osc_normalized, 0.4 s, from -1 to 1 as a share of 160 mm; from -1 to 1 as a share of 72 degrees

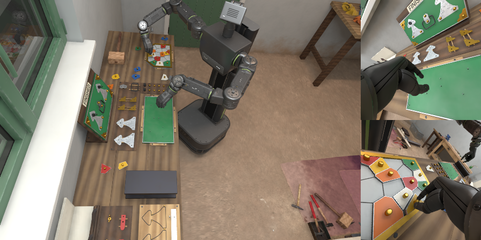R 269 -478 44, 0 1 -100, 19 98 1, 1, tips 12 29 105, 13 48 106, 6 37 54, -8 35 48, -18 35 44. L 577 23 141, 0 0 -100, -98 18 0, 10, tips 13 -24 105, 13 -56 105, 5 -36 62, -8 -34 56, -18 -33 50. Base. Camera 1183 661 1251, -46 -36 -81, -73 67 11

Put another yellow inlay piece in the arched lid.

[0.003, 0.001, -0.001, -0.004, -0.001, 0.001, 1.00, 0.000, 0.000, 0.000, 0.000, 0.000, 0.000, 0.000, 0.000, 0.000, 0.000, 0.000, 0.000, 0.000, 0.000, 0.000, 0.000, 0.000, 0.000, 0.000, 0.000, 0.000, 0.75, 0.000, 0.000, 0.000, 0.000, 0.000, 0.000, 0.000, 0.000, 0.000, 0.000, 0.000, 0.000, 0.000, 0.000, 0.000, 0.000, 0.000, 0.000]
